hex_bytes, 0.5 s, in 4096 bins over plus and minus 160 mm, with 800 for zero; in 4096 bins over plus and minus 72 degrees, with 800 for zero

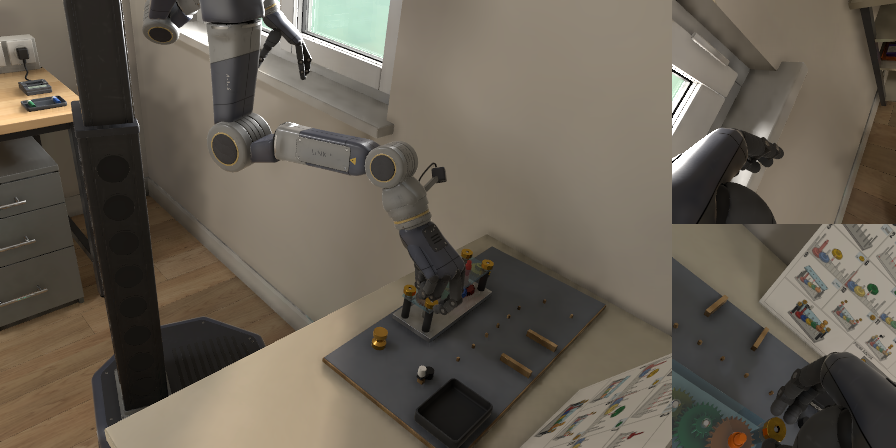R 207 579 723, 0 100 1, 71 1 -70, 20, tips 16 28 124, 23 63 125, 5 64 124, -10 40 58, -22 40 52. L -106 419 1399, -17 98 -1, -98 -17 -7, 96, tips 15 12 123, 21 -106 124, 4 -106 125, -13 -107 122, -28 -104 102. Base. Camera 671, 4 53 85, 100 -8 0

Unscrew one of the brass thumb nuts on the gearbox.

7FE7E48217F87F9A18C9980080080080080F8007FB80C8018037F88108097FB80C800800800800800800000800800800800800800800800800800800800800800800800800800
